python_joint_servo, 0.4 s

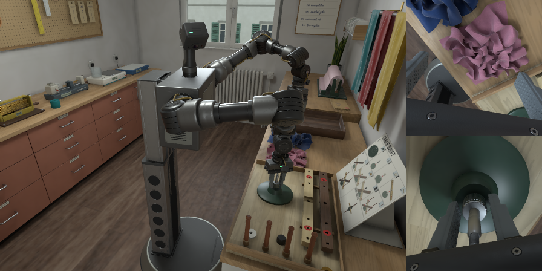R joints 104 7 -127 107 -52 4 -107, 467 -94 69, 0 0 -100, -92 -40 0, 37. L joints 127 36 -129 94 -72 28 0, 551 350 271, 0 0 -100, 61 -79 0, 110. Torso joints 736. Base. Camera 353 -1089 789, -19 87 -45, 98 22 0
right.servo_j([1.815, 0.120, -2.224, 1.865, -0.913, 0.063, -1.868])
right.gripper.move(0.037)
left.servo_j([2.212, 0.633, -2.258, 1.641, -1.260, 0.480, -0.006])
left.gripper.move(0.110)
torso.move(0.736)
base.move(0.000, 0.000, 0.000)

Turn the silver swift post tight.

right.servo_j([1.817, 0.116, -2.233, 1.863, -0.904, 0.064, -2.002])
right.gripper.move(0.000)
